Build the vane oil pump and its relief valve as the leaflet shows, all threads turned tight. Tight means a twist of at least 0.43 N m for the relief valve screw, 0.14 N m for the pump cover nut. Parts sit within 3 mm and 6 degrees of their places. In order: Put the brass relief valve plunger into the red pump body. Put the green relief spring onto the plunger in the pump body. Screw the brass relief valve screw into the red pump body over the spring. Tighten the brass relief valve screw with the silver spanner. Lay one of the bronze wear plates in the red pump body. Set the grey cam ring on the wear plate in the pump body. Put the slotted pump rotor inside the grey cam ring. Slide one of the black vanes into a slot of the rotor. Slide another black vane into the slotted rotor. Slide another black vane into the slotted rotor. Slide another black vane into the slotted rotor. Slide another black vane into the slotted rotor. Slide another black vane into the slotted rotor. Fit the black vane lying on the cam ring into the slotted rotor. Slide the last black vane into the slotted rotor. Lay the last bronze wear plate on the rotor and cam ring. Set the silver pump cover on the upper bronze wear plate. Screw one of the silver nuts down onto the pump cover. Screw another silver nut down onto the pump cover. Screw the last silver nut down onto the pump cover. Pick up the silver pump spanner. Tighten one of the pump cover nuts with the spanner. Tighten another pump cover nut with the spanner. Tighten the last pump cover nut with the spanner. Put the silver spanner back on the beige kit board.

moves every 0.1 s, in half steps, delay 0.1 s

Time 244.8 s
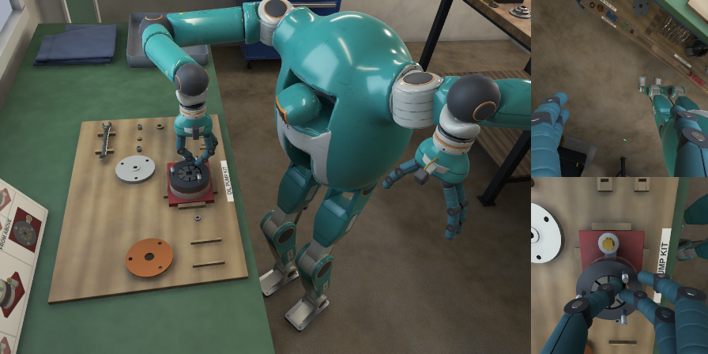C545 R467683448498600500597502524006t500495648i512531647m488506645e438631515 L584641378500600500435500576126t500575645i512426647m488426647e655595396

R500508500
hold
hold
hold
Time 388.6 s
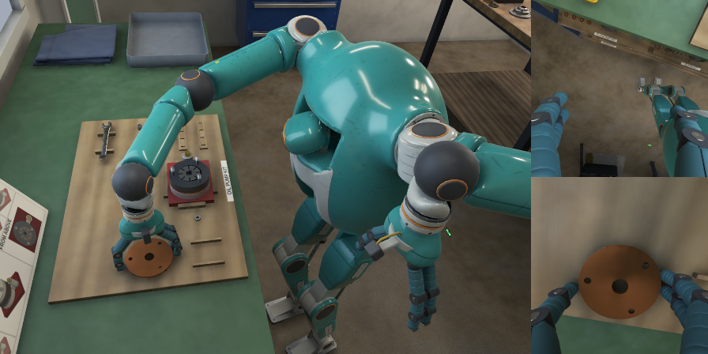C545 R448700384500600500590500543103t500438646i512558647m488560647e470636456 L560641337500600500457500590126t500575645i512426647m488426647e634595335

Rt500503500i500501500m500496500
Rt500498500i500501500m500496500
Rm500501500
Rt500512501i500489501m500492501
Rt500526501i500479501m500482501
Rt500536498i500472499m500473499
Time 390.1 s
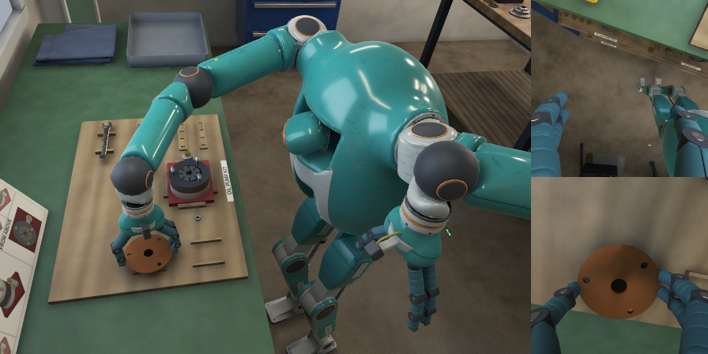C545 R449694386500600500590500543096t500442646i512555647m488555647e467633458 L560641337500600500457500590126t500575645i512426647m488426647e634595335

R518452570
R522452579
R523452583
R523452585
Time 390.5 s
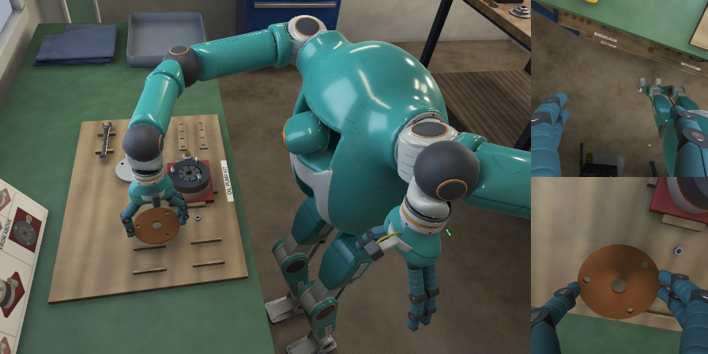C545 R453684402500600499590501543096t500442646i512555647m488555647e459630476 L560641337500600500457500590126t500575645i512426647m488426647e634595335

R525454587
R526462589
R526474591
R524486593e493490590
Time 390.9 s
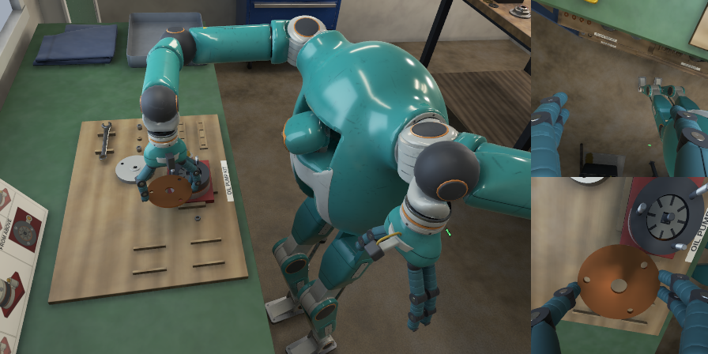C545 R459677421500600499590501543096t500442646i512555647m488555647e455627495 L560641337500600500457500590126t500575645i512426647m488426647e634595335

R524496593e499492589
R524500591e505494588
R521508575
R514520546
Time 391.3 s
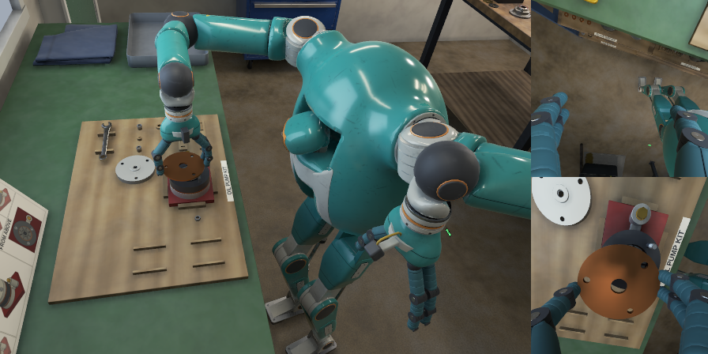C545 R464677440500600499590500543096t500442646i512555647m488555647e455626513 L560641337499600500457500590126t500575645i512426647m488426647e634595335

R507520519
R501510504
hold
hold
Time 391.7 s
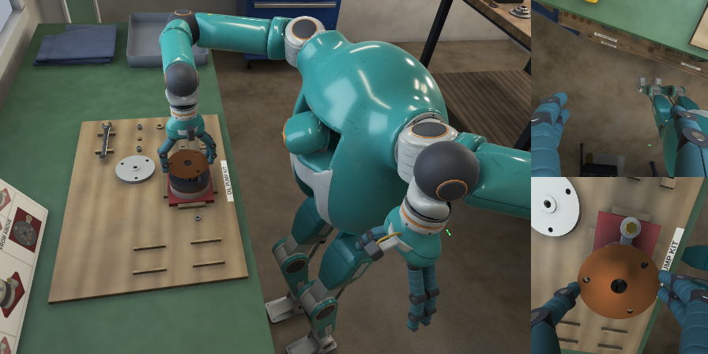C545 R464680442500600500590500543096t500442646i512555647m488555647e456627516 L560641337500600500457500590126t500575645i512426647m488426647e634595335

hold
R502502500
R504508497
R504510497
R502508500500498500500
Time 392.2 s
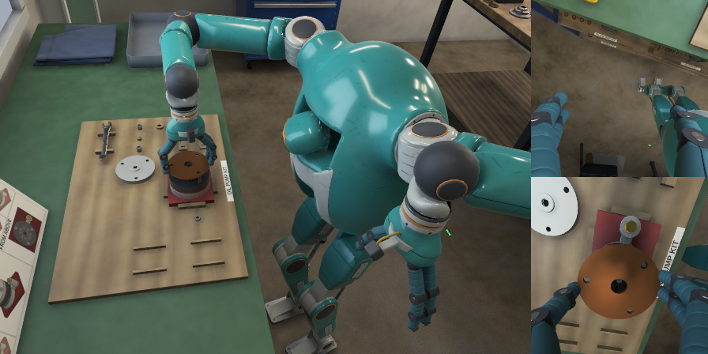C545 R465681442500600500590500543096t500442646i512555647m488555647e456628515 L560641337500600500457500590126t500575645i512426647m488426647e634595335

hold
hold
hold
R500510500500502500500
R500520500
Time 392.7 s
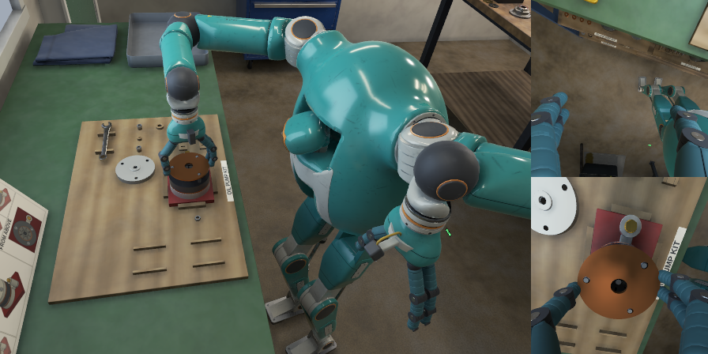C545 R465682442500600500590500544096t500442646i512555647m488555647e456629516 L560641337500600500457500590126t500575645i512426647m488426647e634595335

R500522500
R500516500
R500512500
R500508500
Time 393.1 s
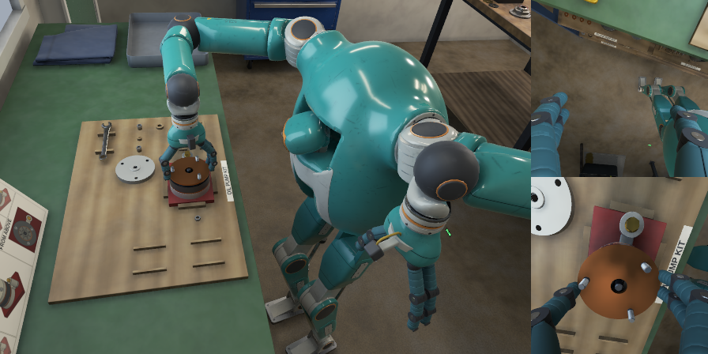C545 R465687442500600500590500543096t500442646i512555647m488555647e456631516 L560641337500600500457500590126t500575645i512426647m488426647e634595335

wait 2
R500504500t500526500i500479500m500480500
Rt500509501i500493501m500493501
R500502500t500499500i500501500m500501500
Rt500498500i500502500m500502500
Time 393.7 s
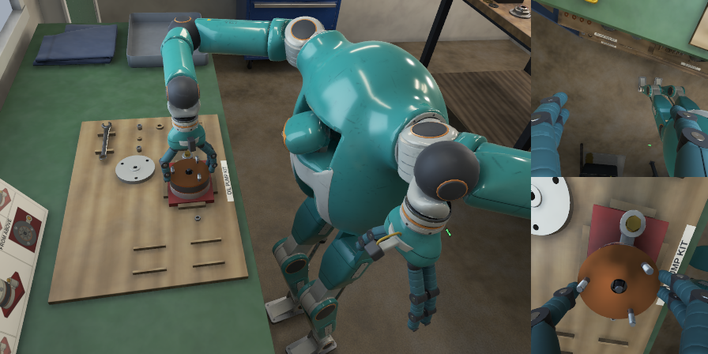C545 R465687442500600500590500543097t500441646i512556647m488555647e456632516 L560641337500600500457500590126t500575645i512426647m488426647e634595335

Rt500497500i500503500m500503500
Rt500497500i500504500m500504500
Rt500493500i500508500m500508500
Rt500496500i500505500m500506500
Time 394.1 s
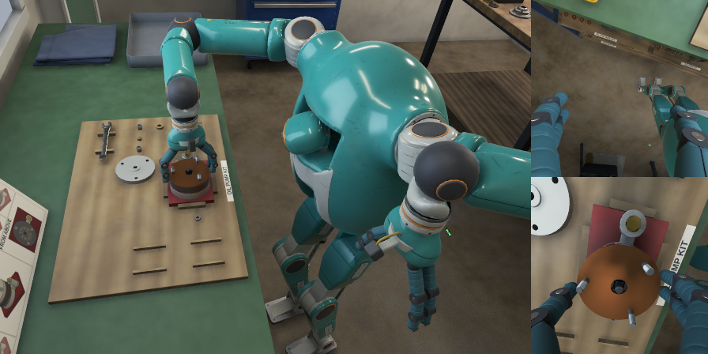C545 R465688442500600500590500543107t500436645i512561647m488560647e456632516 L560641337500600500457500590126t500575645i512426647m488426647e634595335

Rt500498500
Rt500501500
R500496500
R500476500
R500454500
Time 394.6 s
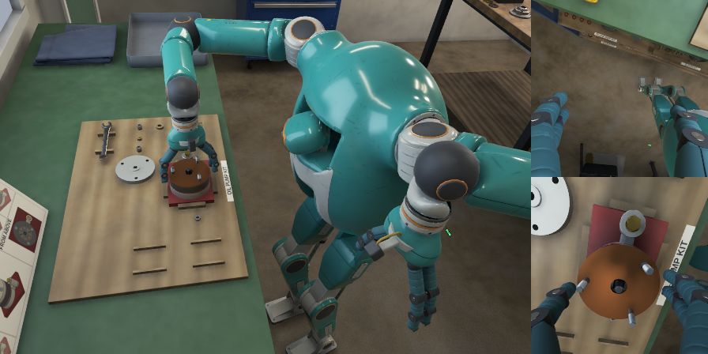C545 R465686442501600500590500543112t500435645i512564647m488564647e456631516 L560641337500600500457500590126t500575645i512426647m488426647e634595335

R500444500
R500448502
R500468502
hold
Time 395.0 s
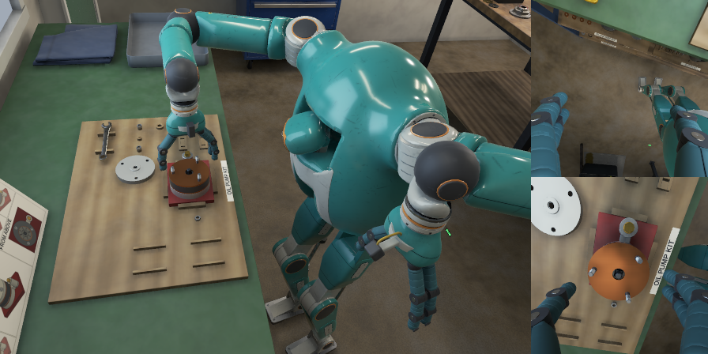C545 R465676442500600500590500543112t500435645i512564647m488564647e456626515 L560641337500600500457500590126t500575645i512426647m488426647e634595335

hold
hold
R458500513500534500500t500495500i500505500m500505500
R418502529500570500500
R399502538500584500500t500496500
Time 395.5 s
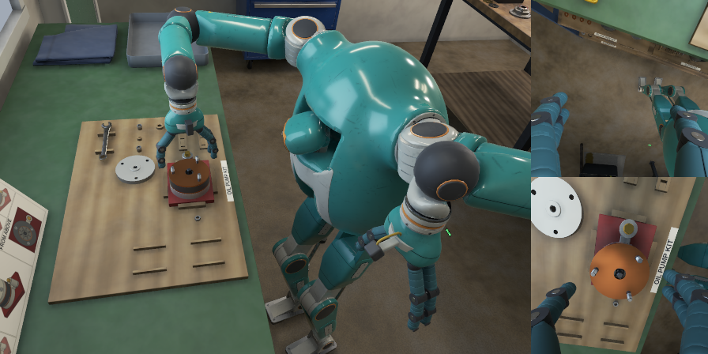C545 R459676444500600500596500527117t500432645i512566647m488567647e456625519 L560641337500600500457500590126t500575645i512426647m488426647e634595335

R401504538500582500500
R403508535500582500500e506494521
R410518532500576502500e504498513
R420542528500568502500e501514508
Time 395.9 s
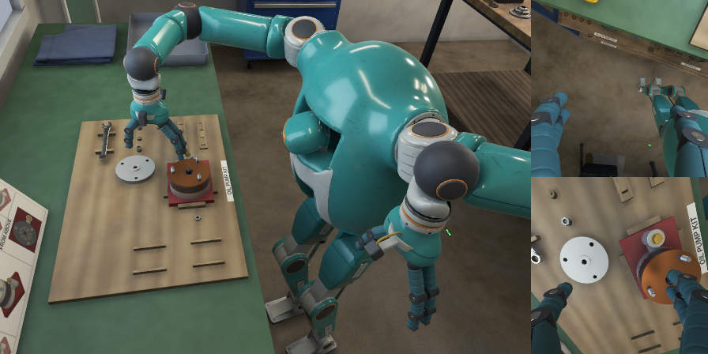C545 R438677452501600499594499467122t500430645i512569647m488569647e458625524 L560641337500600500457500590126t500575645i512426647m488426647e634595335

R433566526500556502500e500528502
R456572516500536500500
R477556506500518502500
R494536501500506502500
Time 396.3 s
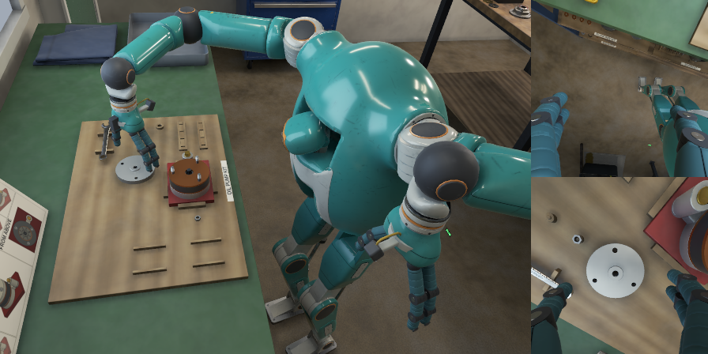C545 R426690456501600499577499436122t500430645i512569647m488569647e458631523 L560641337500600500457500590126t500575645i512426647m488426647e634595335

hold
hold
R500516502
R501532504
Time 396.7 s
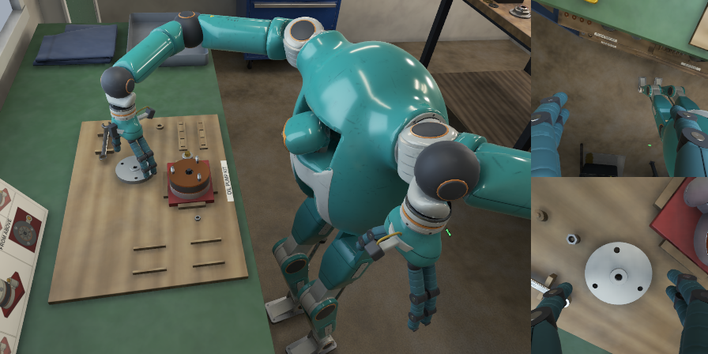C545 R425693456500600499576500435122t500430645i512569647m488569647e458632523 L560641337500600500457500590126t500575645i512426647m488426647e634595335

R500538502
R500528500500498500500
R502518500
hold
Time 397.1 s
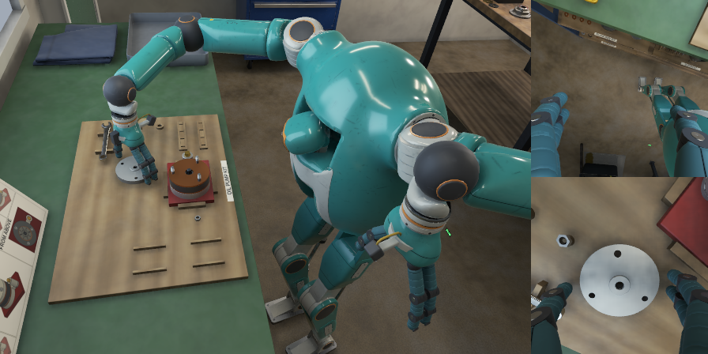C545 R425700457500600500577500436122t500430645i512569647m488569647e458635523 L560641337500600500457500590126t500575645i512426647m488426647e634595335

R500500500
hold
Rt500505500i500496500m500497500
Rt500506500i500495500m500496500
hold
Rt500503500i500496500m500496500
Rt500502500i500496500m500496500
Rt500502500i500496500
Rt500502500i500496500m500497500
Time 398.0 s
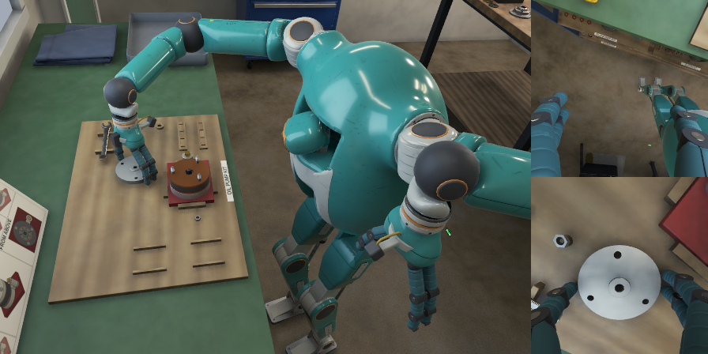C545 R425700457500600500577500436105t500438646i512559647m488561647e458635523 L560641337500600500457500590126t500575645i512426647m488426647e634595335

Rt500503500i500496500m500497500
Rt500503500i500496500m500497500
Rt500503500i500496500m500497500
Rt500503500i500501500m500496500
Rt500498500i500501500
Rm500496500
Rt500506501i500495501
Rt500520501i500485501m500487501
Rt500532499i500476500m500478500
Rt500534498i500474500m500474500
Rt500535497i500473499m500473499
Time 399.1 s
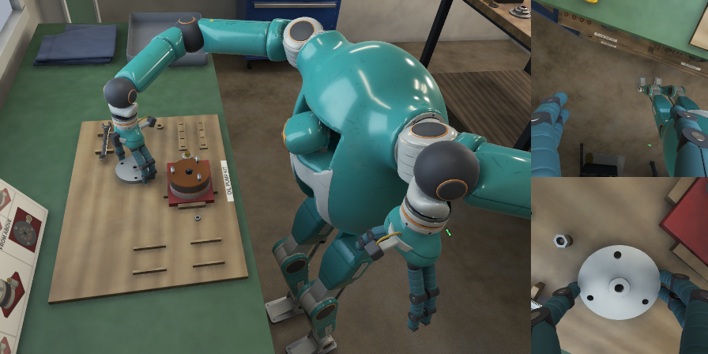C545 R425700457500600500577500436095t500443646i512556647m488555647e458635523 L560641337500600500457500590126t500575645i512426647m488426647e634595335

Rm500473499
R500494500
R500486500i500472499
R500472500
R500460500
R502444500500504500500
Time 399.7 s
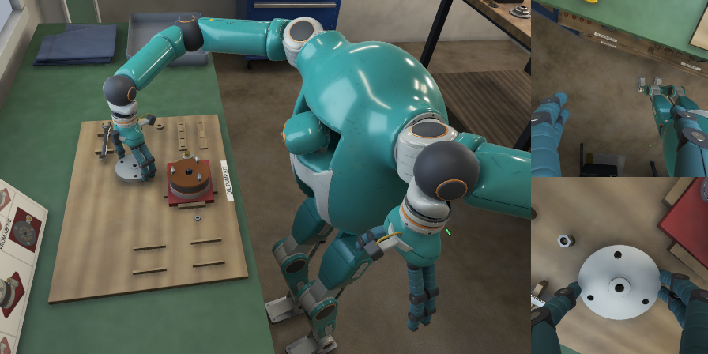C545 R425696457500600500577500436095t500443646i512556647m488555647e458633524 L560641337500600500457500590126t500575645i512426647m488426647e634595335

R508436499500510500500
R515442493500518500500
R523458490500526500500
R527462489500532500500
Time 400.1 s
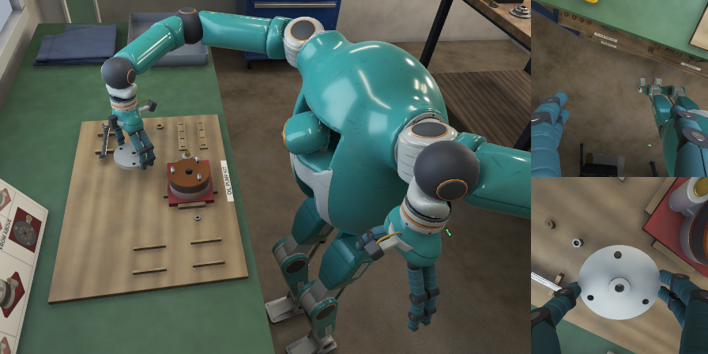C545 R428685456500600500570500429095t500443646i512556647m488555647e458628524 L560641337500600500457500590126t500575645i512426647m488426647e634595335

R529464491500534500500e500478500
R529468491502536498500e500480498
R530472489500538498500e499486496
R532484486500538498500e497494496
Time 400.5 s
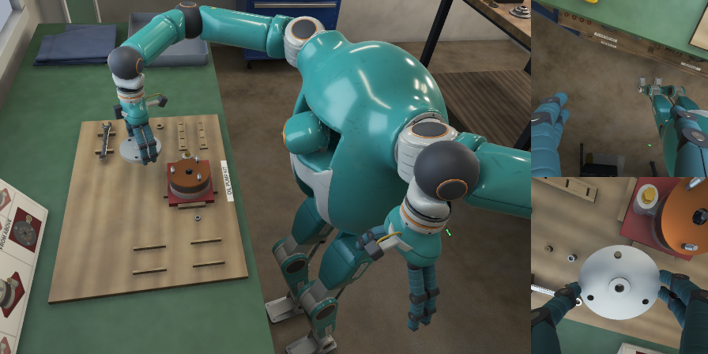C545 R434678454500600500549500413095t500443646i512556647m488555647e458625524 L560641337500600500457500590126t500575645i512426647m488426647e634595335

R530490489500538500500
R530498489502538500500
R532496488500538500500
R532500488500538500500
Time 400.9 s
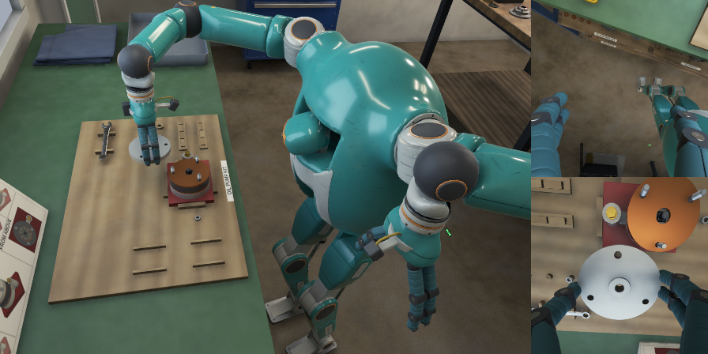C545 R441676451500600500523500403095t500443646i512556647m488555647e457624523 L560641337500600500457500590126t500575645i512426647m488426647e634595336

R530500489500538500500
R532500488500538498500
R532498488500538498500
R532498488500538500500
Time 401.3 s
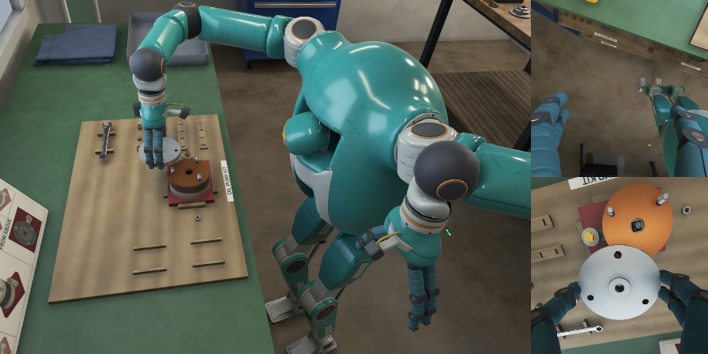C545 R447676449500600500495500400095t500443646i512556647m488555647e457625522 L560641337500600500457500590126t500575645i512426647m488426647e634595335

R532498488500538500500
R532498488500538500500
R530498487500538500500
R530498487500540500500
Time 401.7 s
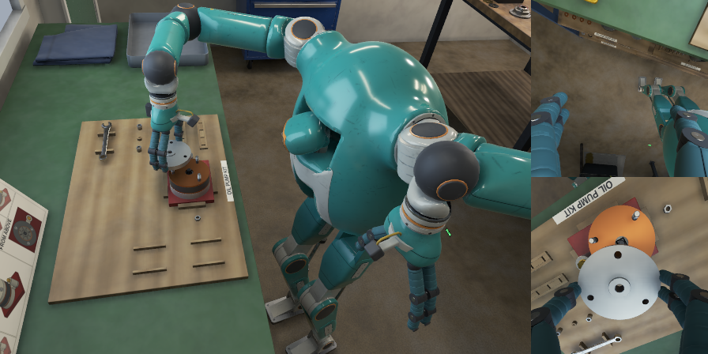C545 R454676446500600500467500406095t500443646i512556647m488555647e456625520 L560641337500600500457500590126t500575645i512426647m488426647e634595335

R532498488500540500500
R532498488500538500500
R530500489500536500500
R527506491500532498500e498498490
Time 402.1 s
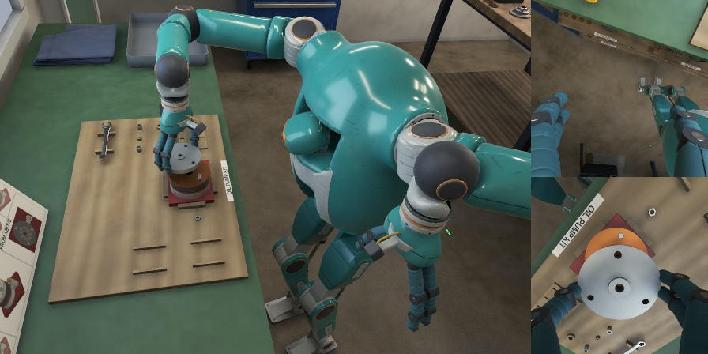C545 R461676443500600500442499419095t500443646i512556647m488555647e456626517 L560641337500600500457500590126t500575645i512426647m488426647e634595335

R521510492500526498500
R511506496500514500500
hold
hold
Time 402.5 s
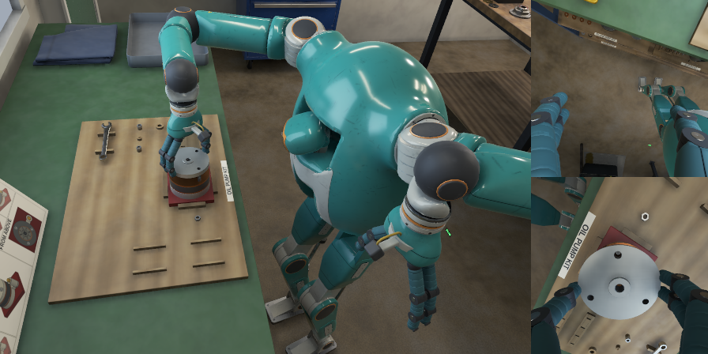C545 R465678442500600500430500429095t500443646i512556647m488555647e456626516 L560641337500600500457500590126t500575645i512426647m488426647e634595335

hold
R500504500
R498508500
R498510500
R500508498498500500500
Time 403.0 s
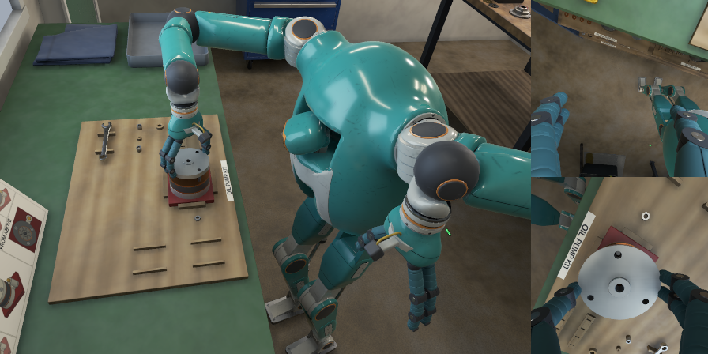C545 R465679442500600500430500429095t500443646i512556647m488555647e456626516 L560641337500600500457500590126t500575645i512426647m488426647e634595335

hold
R500500500
hold
hold
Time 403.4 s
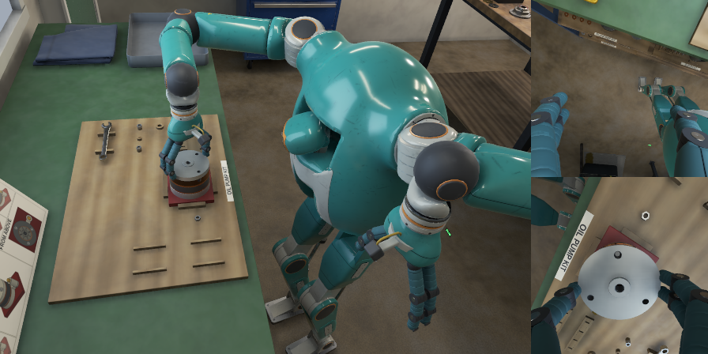C545 R464680442500600499430499429095t500443646i512556647m488555647e456627516 L560641337500600500457500590126t500575645i512426647m488426647e634595335

R500512500
R500524500
R500524500
R500512500
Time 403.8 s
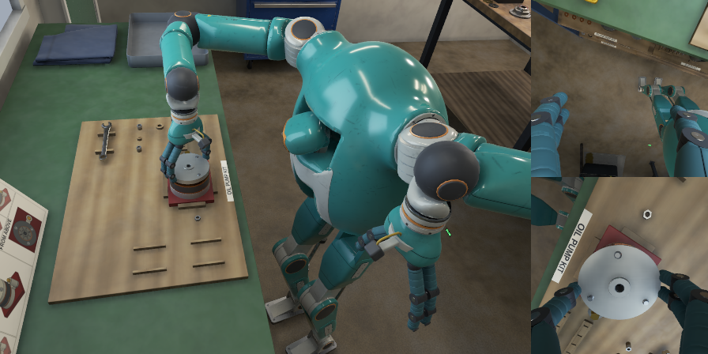C545 R464684442500600499430499429095t500443646i512556647m488555647e456629516 L560641337500600500457500590126t500575645i512426647m488426647e634595335

R500504500
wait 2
R500500500t500517501i500486501m500486501
Rt500499500i500500501m500500501
Rt500499500i500502500m500502500
Rt500498500i500503500m500503500
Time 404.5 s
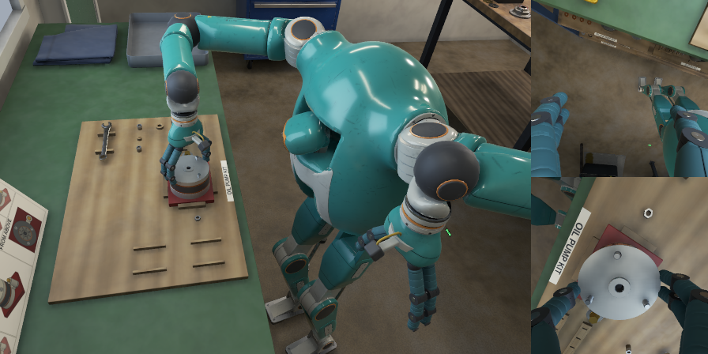C545 R464685442500600499430499429100t500441646i512558647m488557647e456629516 L560641337500600500457500590126t500575645i512426647m488426647e634595335

Rt500497500i500503500m500503500
Rt500492500i500507500m500507500
Rt500494500i500506500m500506500
Rt500497500i500503500m500503500
hold
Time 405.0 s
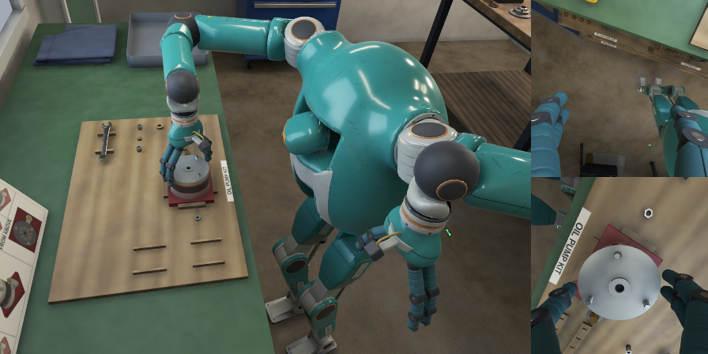C545 R464685442500600499430499429113t500434646i512564647m488564647e456629516 L560641337500600500457500590126t500575645i512426647m488426647e634595335

hold
R500492500
R500474500
R500460500i500500499m500501499
R500456500
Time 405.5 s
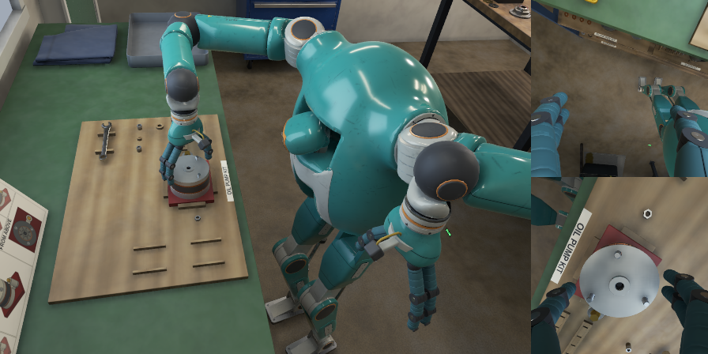C545 R464681442500600499430499429112t500434646i512564647m488563647e456627516 L560641337500600500457500590126t500575645i512426647m488426647e634595335

R500468500
R500484500
hold
hold
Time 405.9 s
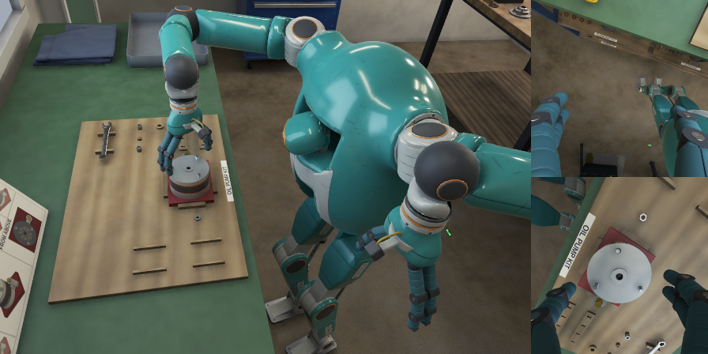C545 R465675442500600499430499429112t500434646i512564646m488564646e456625516 L560641337500600500457500590126t500575645i512426647m488426647e634595335

hold
Ri500501500
Rt500497501i500503501m500503501
Rt500494501i500507501m500506501
Rt500492500i500508500m500508500
Rt500493499i500507500m500506500
Rt500496499m500504500
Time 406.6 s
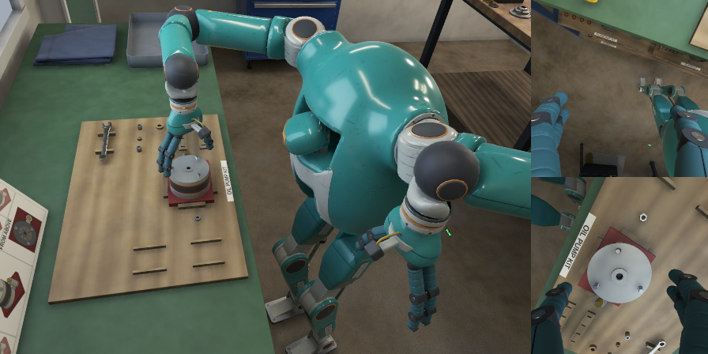C545 R465676442500600499430499429126t500426646i512573647m488572647e456625516 L560641337500600500457500590126t500575645i512426647m488426647e634595335

Ri500501500
hold
hold
R505500483500460500500t500509500i500492500m500491500
R510500464500422500500t500513500i500488500m500488500
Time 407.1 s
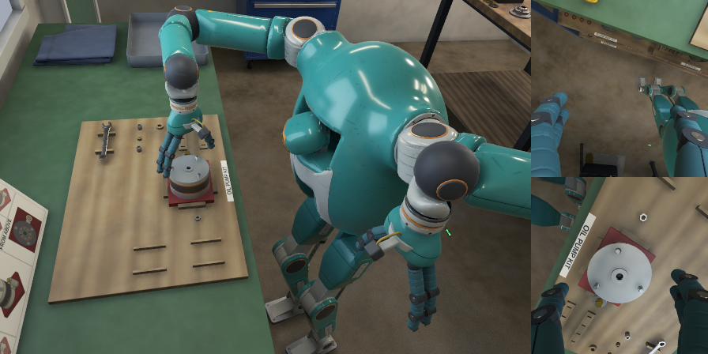C545 R465676441500600499438499421126t500426646i512572647m488573647e455625515 L560641337500600500457500590126t500575645i512426647m488426647e634595335

R511500456500406500500t500512500i500489500
R511500458500406502500t500509499i500490499m500490499
R511500459500406502500t500507500i500489500m500490500e498498456
R511502458500406500500t500506500i500489500m500489500e498496454
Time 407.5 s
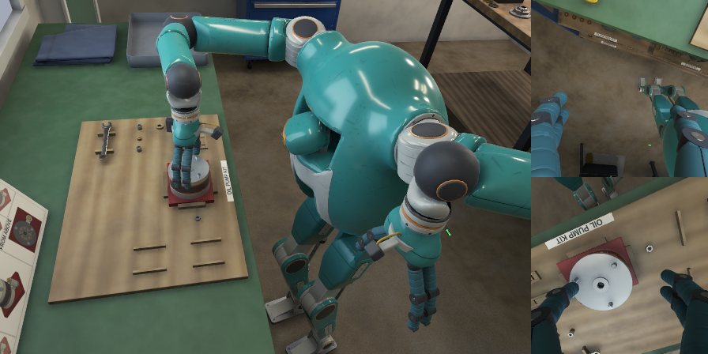C545 R467676431500600499503499400100t500440645i512557647m488558647e454626505 L560641337500600500457500591126t500575645i512426647m488426647e634595335

R511500458500406500500t500506500i500488500m500488500
R513504457500406500500t500506500i500489498m500489499
R511498458498406502500t500507500i500489494m500489495
R511502459500408502500t500508500i500488488m500488489
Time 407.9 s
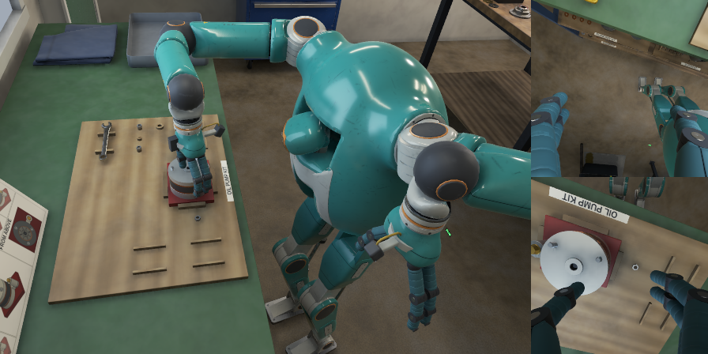C545 R470676422500600499566500425079t500447646i512543645m488544646e455626495 L560641337500600500457500590126t500575645i512426647m488426647e634595335

R510510464500416500500t500508499i500488486m500487485
R509520470500430500500t500509495i500489489m500489488
R505536483498460500500t500509491i500490494m500490493
R503550493498486500500t500510488i500490498m500490498
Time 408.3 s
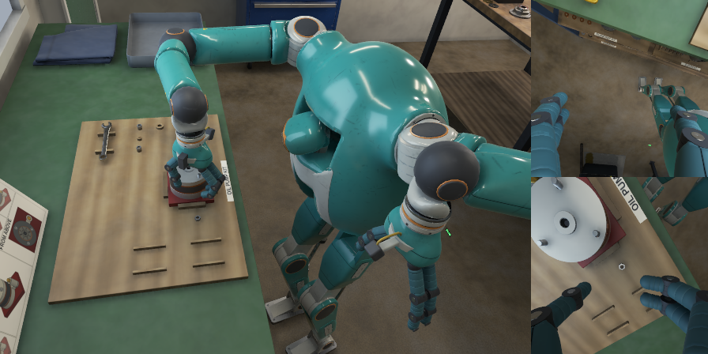C545 R472680416500600500594500465053t500458642i512529631m488530631e455629488 L560641337500600500457500590126t500575645i512426647m488426647e634595335

R500558498t500512488i500489500m500489500
R500558500500500500500t500510492i500495500m500495500
R500560500t500508496i500495500m500495500
R500558500t500506499m500497500
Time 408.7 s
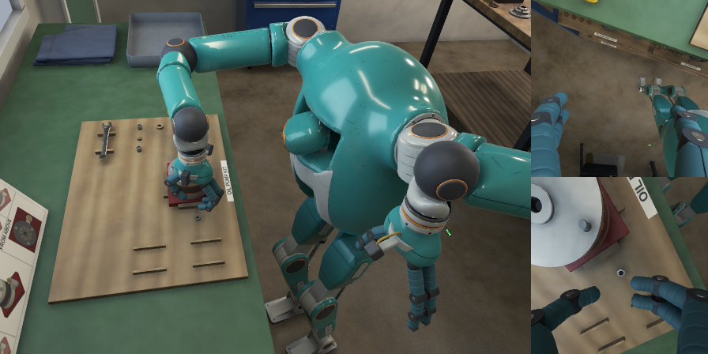C545 R472693416500600500594500466032t500471630i512520631m488521631e456636489 L560641337500600500457500590126t500575645i512426647m488426647e634595335

R500534500t500505500
R500512500t500505500i500500499m500500499
R500500500t500504499i500499499m500499499
Rt500503500i500499500m500499500
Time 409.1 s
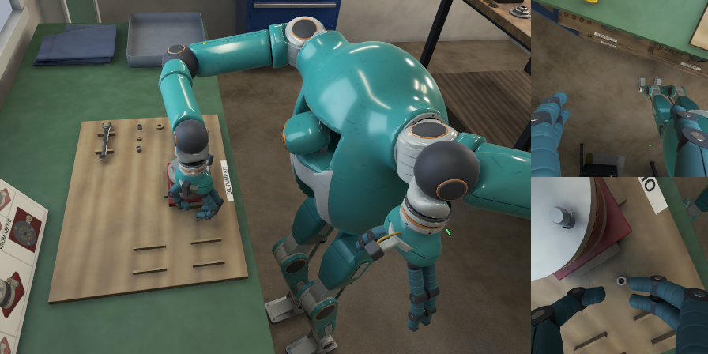C545 R472697416500600499594500466024t500477629i512518630m488519630e457639489 L560641337500600500457500590126t500575645i512426647m488426647e634595335

R500502500t500501499i500499500m500499500e500494500
R500516500t500503500
R500530500i500499500m500499500
R502532500t500505499i500497499m500497499
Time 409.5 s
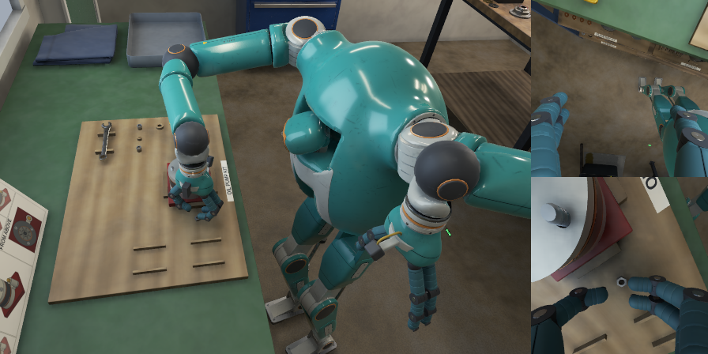C545 R472701416500600499594500466021t500480629i512518630m488518630e457640489 L560641337500600500457500590126t500575645i512426647m488426647e634595335

R500520500t500501500i500499500m500499500
R500514500i500501500m500501500
R500512500t500499501i500502501
R500508500
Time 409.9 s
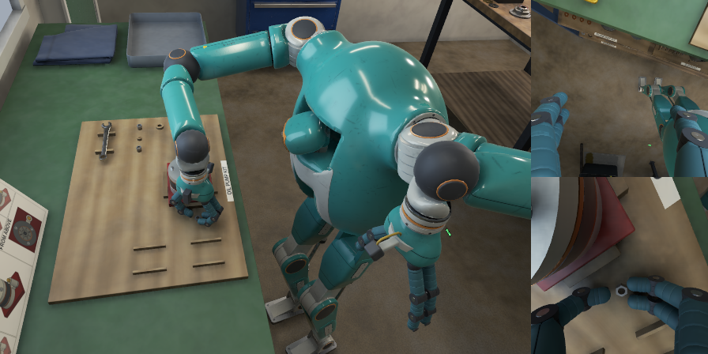C545 R472704416500600499594500466019t500481629i512517630m488517630e457642489 L560641337500600500457500590126t500575645i512426647m488426647e634595335

hold
hold
Rt500505500i500496500m500496500
hold
hold
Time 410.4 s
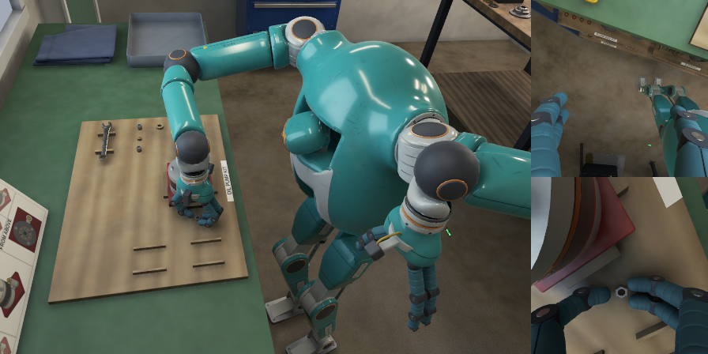C545 R472705416500600499594500466014t500484629i512515630m488516630e457642489 L560641337500600500457500590126t500575645i512426647m488426647e634595335

R500502500t500503501i500496501m500496501
Rt500502501i500496501m500496501
Rt500503501i500496501m500496501
Rt500503500i500495500m500495500
Rt500504500i500495500m500495500
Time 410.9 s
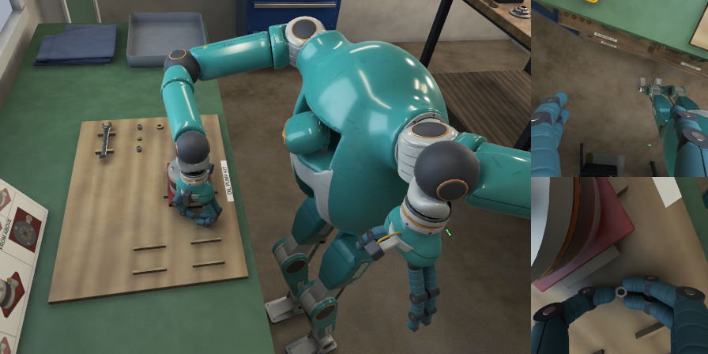C545 R472704416500600499594500466006t500488630i512511631m488511631e457642489 L560641337500600500457500590126t500575645i512426647m488426647e634595335

Rt500499500i500499500m500495500
Ri500501500m500495500
Rt500501499i500499499m500499499
Rt500504498i500497499m500499499
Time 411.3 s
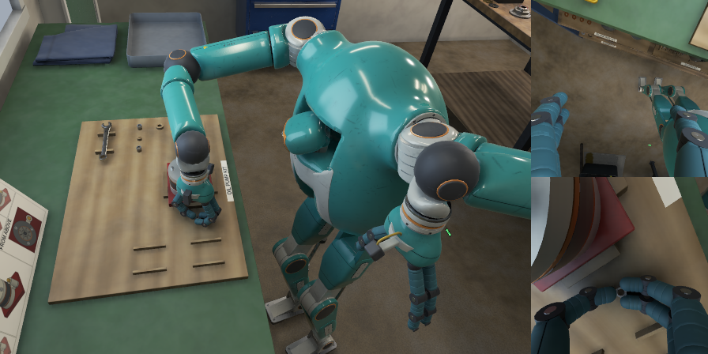C545 R472704416500600499594500466003t500487629i512509630m488507631e457642489 L560641337500600500457500590126t500575645i512426647m488426647e634595335

Rt500505498
Rm500499499
R500498502
R500492502i500496499m500498499
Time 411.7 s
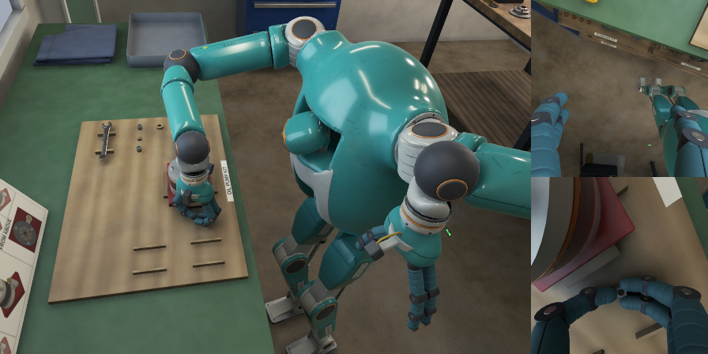C545 R472704416500600499594500466002t500489629i512509630m488508630e457642489 L560641337500600500457500590126t500575645i512426647m488426647e634595335

R500476500i500496498
R500458500
R500442500
R500426500502498500500
